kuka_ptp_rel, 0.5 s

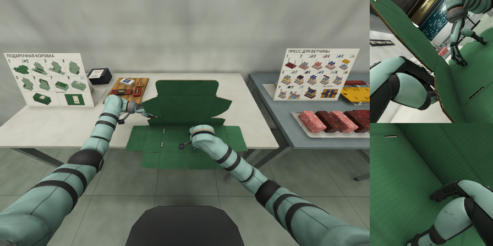R joints 34 15 -38 110 40 -112 81, 462 -41 814, -1 0 -100, 99 11 -1, 78, tips 13 -4 104, 18 83 105, 4 90 104. L joints 50 23 0 51 128 -109 -50, 570 143 864, 1 -57 -82, -2 82 -57, 2, tips 16 -37 102, 18 -53 106, 4 -51 105. Torso joints 228. Base. Head 0 43. Camera 143 -1 1347, 63 0 -78, 0 -100 0

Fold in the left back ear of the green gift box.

R: PTP_REL {A1 2.79, A2 6.70, A3 0.58, A4 -0.69, A5 10.74, A6 8.89, A7 -17.48}
R: GRIP(61.8)
R: SET_thumb({thumb_x 0.3, thumb_y 7.2, thumb_z 0.6})
R: SET_index({index_x 0.4, index_y -7.0, index_z 0.1})
R: SET_middle({middle_x -0.4, middle_y -6.8, middle_z -0.2})
L: PTP_REL {A1 -1.86, A2 2.42, A3 1.28, A4 -1.74, A5 3.83, A6 -5.06, A7 -1.18}
L: GRIP(10.8)
L: SET_thumb({thumb_x 0.7, thumb_y -4.0, thumb_z -1.2})
L: SET_index({index_x -0.1, index_y 0.9, index_z -0.8})
